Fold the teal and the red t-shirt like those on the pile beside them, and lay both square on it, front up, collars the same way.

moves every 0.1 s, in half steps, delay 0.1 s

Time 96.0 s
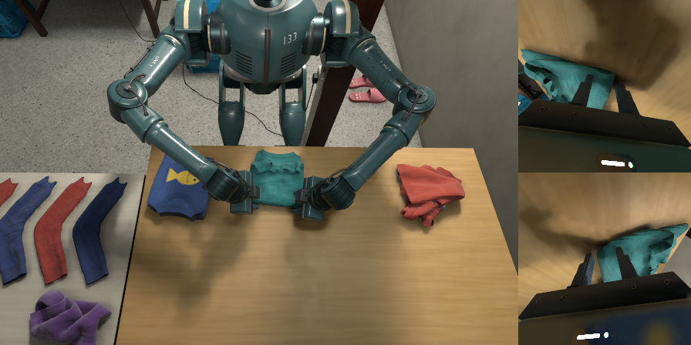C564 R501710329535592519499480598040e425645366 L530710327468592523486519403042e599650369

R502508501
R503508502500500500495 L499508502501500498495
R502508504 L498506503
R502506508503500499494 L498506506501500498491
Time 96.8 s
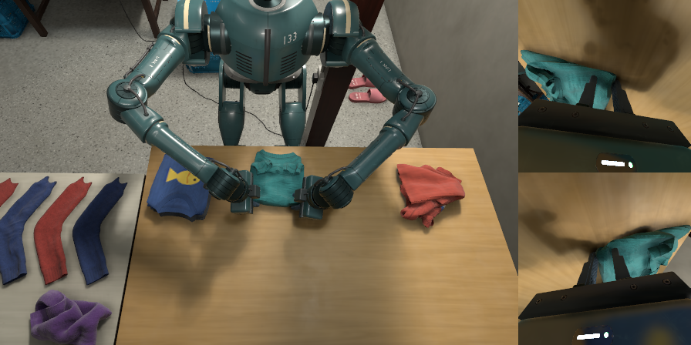C564 R502711331535592518500481598023e425645366 L530711329468592523486519403023e599650370

R501504506 L499506504
R501504506501500498494 L502506504500500500493
R501506506 L502506504
R499506504502500501495 L501506503500500500494
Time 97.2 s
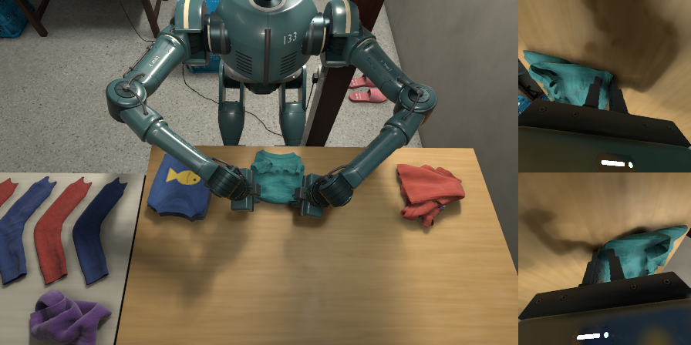C564 R502711331535592518500481598014e424645366 L530711329468592523486519403015e600650370

R499506504 L501506506
R501508503500500500494
R499506504500500500494 L502506504500500500496
R499506504 L501506506501500498495
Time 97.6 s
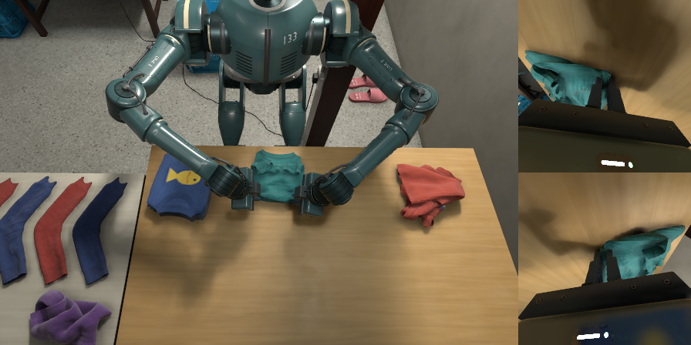C564 R502711332536592518500481598008e424645366 L530711330468592522486519403009e601650370

R499506504 L503506507
R499506504
hold
hold
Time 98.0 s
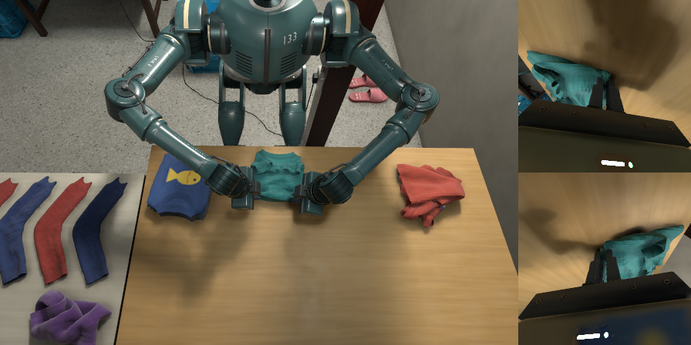C564 R502711333536592518500481598008e424644366 L530711331468592523486519403008e601650370

hold
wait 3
R499494504499500502500 L502494504498500499500
R498480506 L501480506497500501500
R498468506497500501500 L501468506497500501500
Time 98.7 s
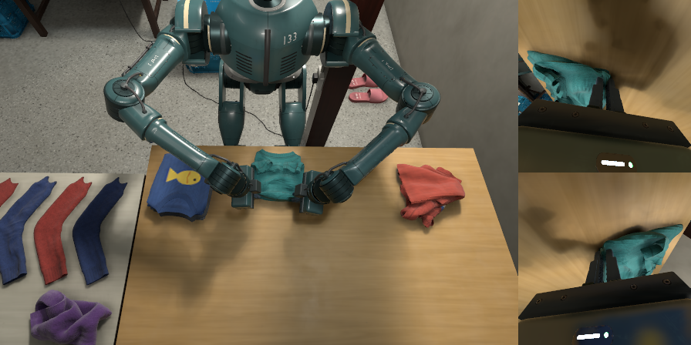C564 R502709334535592518500481598007e423643367 L530709332468592522486518403007e602649371

R499462504497502501500 L499462504497500501500
R498458506496502502500 L501458506496498499500
R500456507 L502456508496498499500
R500454510494502501500 L499454512496498499500
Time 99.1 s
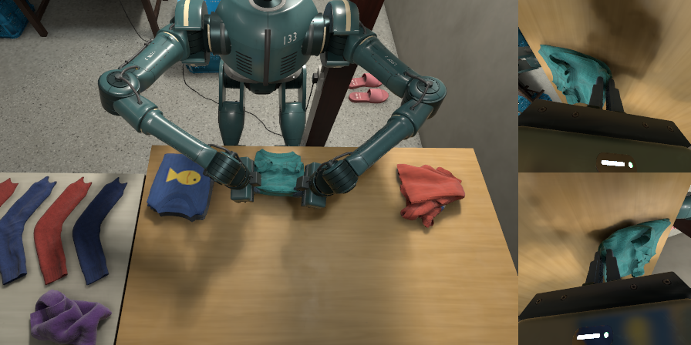C564 R502702335534593515501484599007e422639368 L531701333468593519487516402007e603646372

R500454514 L501454513494498501500
R500452517494502501500 L500452517494498501500
R502450518494502501500 L501450520494498501500
R501448520494502501500e490464518 L501448520494498501500
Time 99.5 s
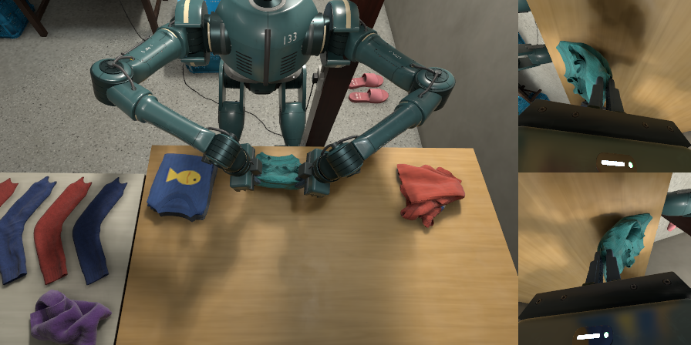C564 R502690338534594510503488599007e420632371 L531690337467593514489511401007e607640376

R500446522494502501500e489464519 L501448520494498501500
R500446522493502500500e488466521 L501446520494498501500
R500446522493502500500e488468521 L500446522493498500500e509468518
R499446523493502500500e491470520 L499446523493498500500e509468518
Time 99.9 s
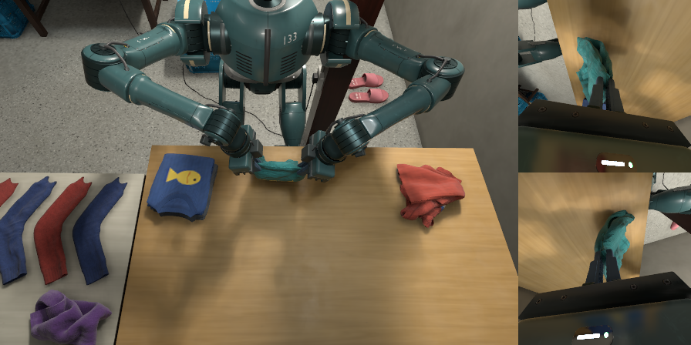C564 R502680342534594505504493600007e418626374 L531680340466594510490507401007e609636378

R499448523494502501500e491470520 L499446523493498500500e509472518
R500450522494502501500 L501448520494498501500e508476517
R502450516494502501500 L502450516494498501500
R500450507496502499500 L499450509496498499500
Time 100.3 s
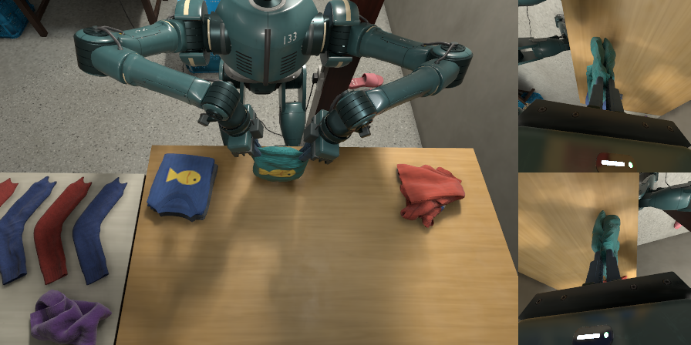C564 R502669347533594500506498600007e416620379 L531668345466594505492502400007e611629382

R499450502 L499450502
R500452500 L498454499
R500454500499500502500 L500456500
R498458499 L500458500
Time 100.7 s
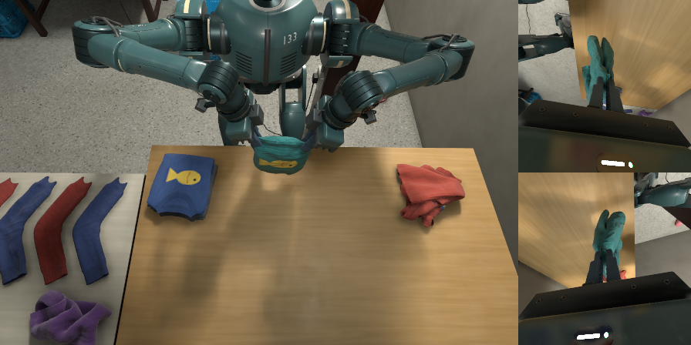C564 R502658348534594499507499600007e417616381 L531658346466594503492501400007e610625384

R498460499 L498460499
R498464499 L498464499
R497468501 L497468501
R500482500 L500480500
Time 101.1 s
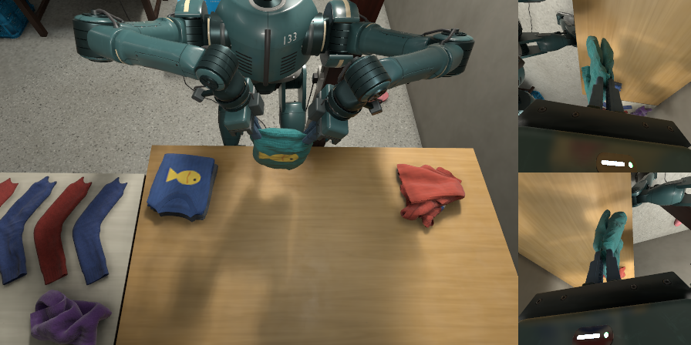C564 R502649348533594498507500600007e418613382 L530649346466594503492501400007e608621384

R500494500 L500494500
L500500500499498502500
hold
L500500500
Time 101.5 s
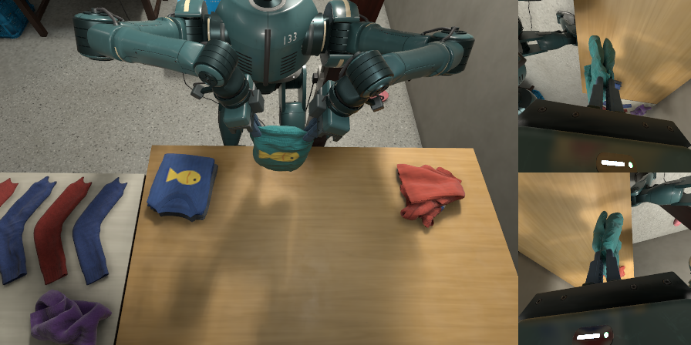C564 R502648348533594498506499600007e419612382 L530648346466594503493500400007e608621384

hold
hold
hold
hold
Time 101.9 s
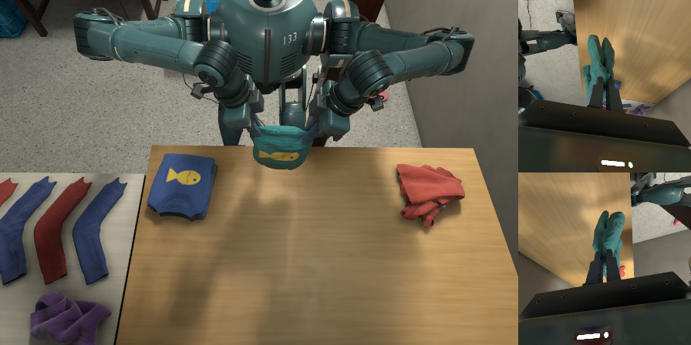C564 R502648348533594498507500600007e418612383 L530648346466594503493500400007e608621384

hold
hold
hold
hold
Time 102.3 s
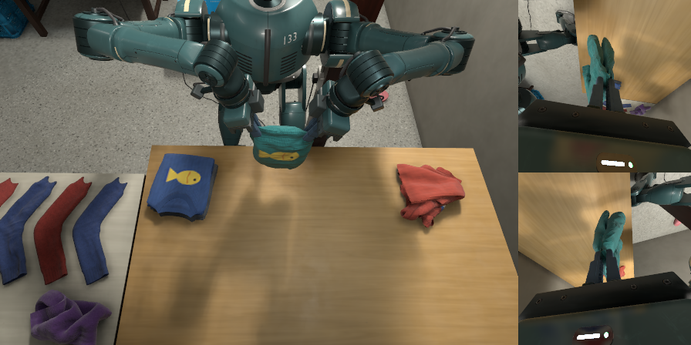C564 R502648348533594498507500600007e418613383 L530648346466594503493500400007e608621384

hold
hold
hold
hold
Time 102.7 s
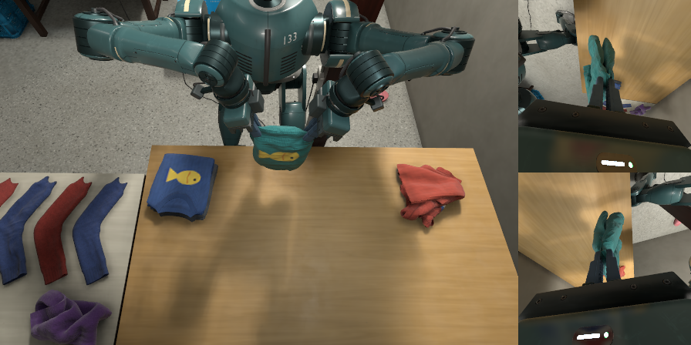C564 R502648348533594498507500600007e418613383 L530648346466594503493500400007e608621384

hold
hold
hold
hold
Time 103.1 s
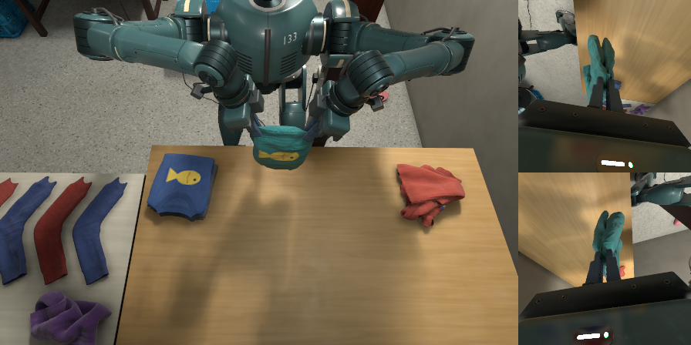C564 R502648348533594498507500600007e418613383 L530648346466594503493500400007e608621384

hold
hold
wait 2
B500498500
B500494499
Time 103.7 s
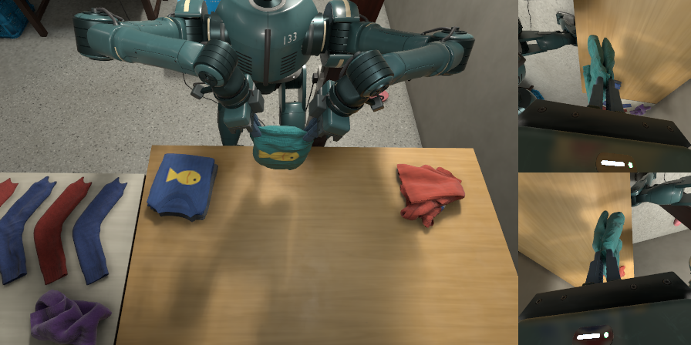C564 R501648348533594498507500600007e418613382 L530648346466594503493500400007e608621384

B499488497
B499482495
B499477495
B499473494
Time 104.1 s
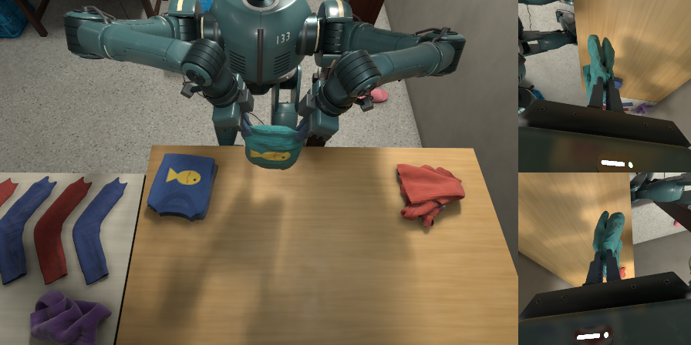C564 R493648348533594498508500600007e410612384 L522648346466594503492500400007e600621383

B498469493
B498466492
B498464492
B498464492
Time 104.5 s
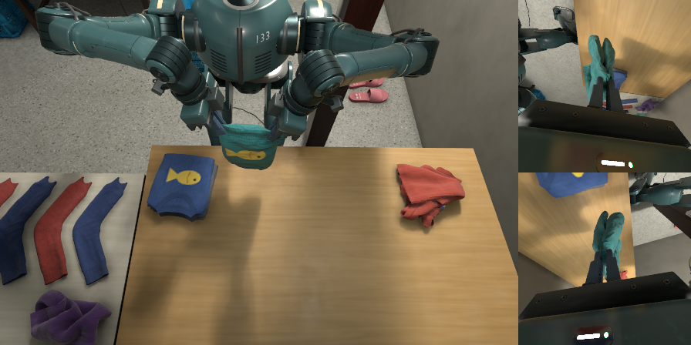C564 R479648349533594497510500600007e399612386 L507648346466594504490500401007e588621382

B497464492
B498465492
B498467493
B498470493
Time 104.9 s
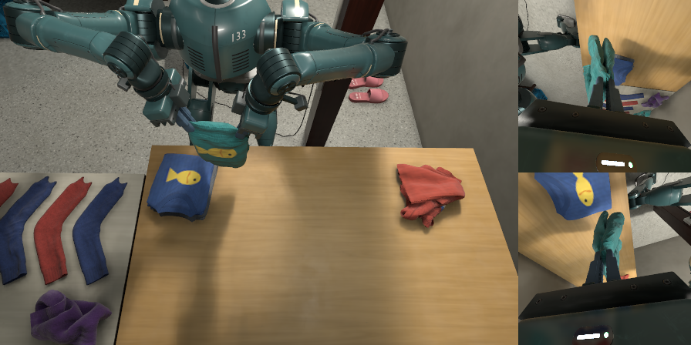C564 R461648351533594496512500599007e382613390 L489648347466594504487500401007e571621381

B498474494
B499478495
B499483496
B500489497
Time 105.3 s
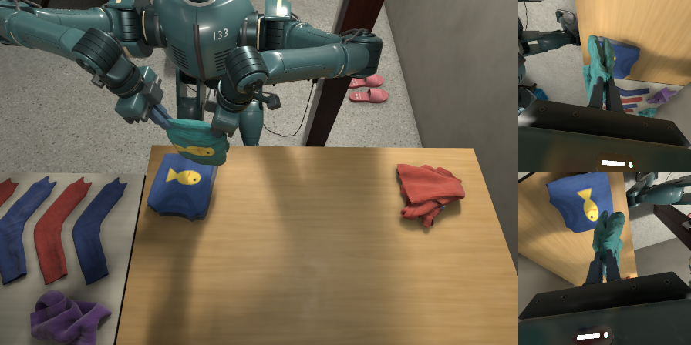C564 R448648352533594496514500599007e369613393 L477648348466594505486500401007e558621381

hold
hold
hold
hold
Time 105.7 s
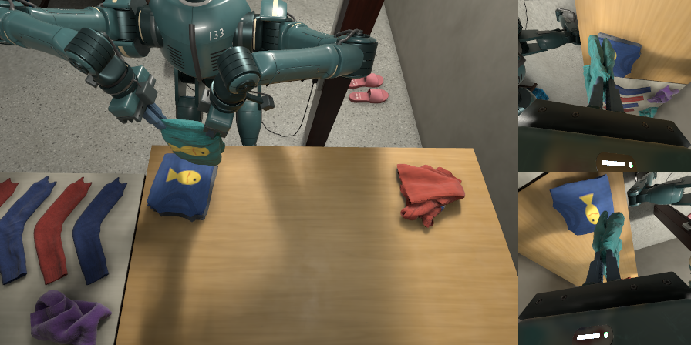C564 R446648352533594496514500599007e366613393 L475648348466594505485500401007e555621381

hold
hold
hold
hold
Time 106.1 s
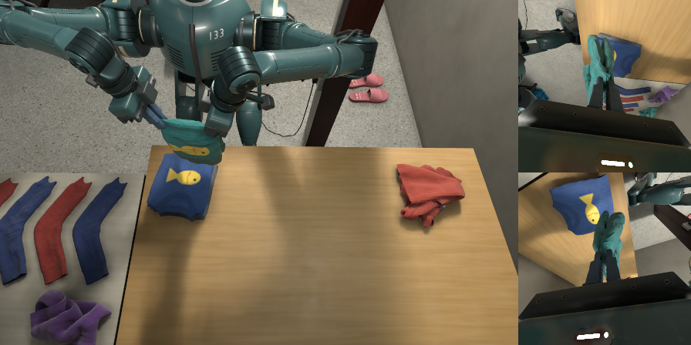C564 R446648352533594496514500599007e366613393 L475648348466594505485500401007e555621381

hold
hold
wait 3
R491500492 L491500492
R485498483497500501500 L485498483497500501500
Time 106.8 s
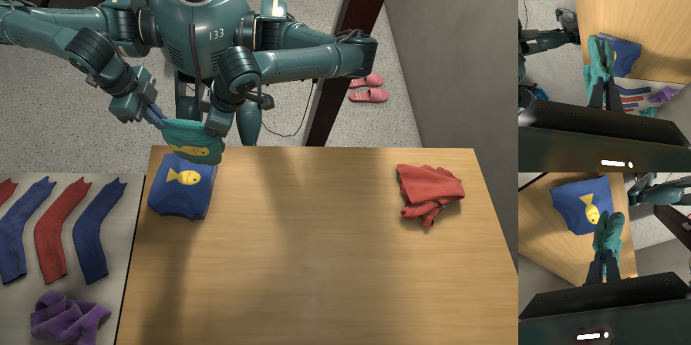C564 R446648352533594496514500599007e366613393 L475648348466594505485500401007e555621381

R480498477496500499500 L481498478494500501500
R481498478496500499500 L481498478
R481498475496500499500 L481498475496500502500
R480500472494500501500 L480500472494500501500
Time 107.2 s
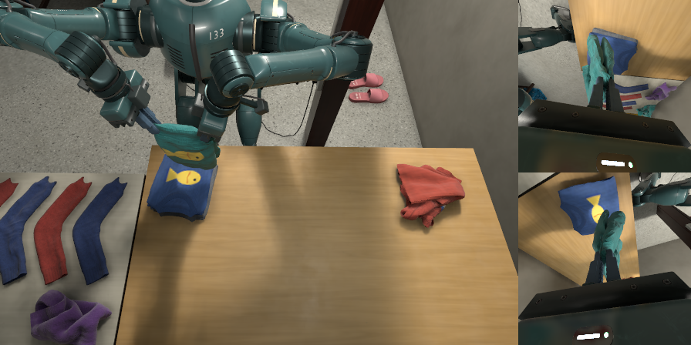C564 R443648348533594494514502599007e365614393 L471648344465594503485498401007e551621378

R480500472494500501500 L480500472494500501500
R480498472494500498500 L480500472494498501500
R480498469494500498500 L479500471494498501500
R480498469493500500500 L480498469494500501500
